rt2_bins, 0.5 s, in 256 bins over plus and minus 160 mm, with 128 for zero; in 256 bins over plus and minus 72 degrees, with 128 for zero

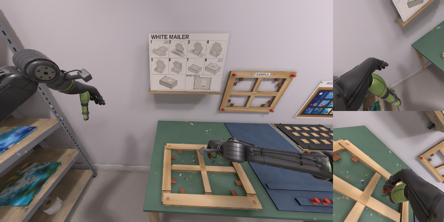R 486 -214 73, 6 -4 -100, 100 0 6, 1, tips 15 39 124, 24 54 125, 6 55 126, -10 42 56, -22 41 51. L 503 330 337, 1 0 -100, -100 0 -1, 96, tips 15 12 123, 21 -106 124, 4 -106 125, -13 -107 122, -28 -104 102. Base. Camera 112 4 589, 84 4 -54, 5 -100 0

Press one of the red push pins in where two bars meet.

0 165 208 128 127 126 128 255 128 128 128 128 128 128 128 128 128 128 128 128 128 128 128 128 129 128 128 128 128 0 128 128 128 128 128 128 128 128 128 128 128 128 128 128 128 128 128 128
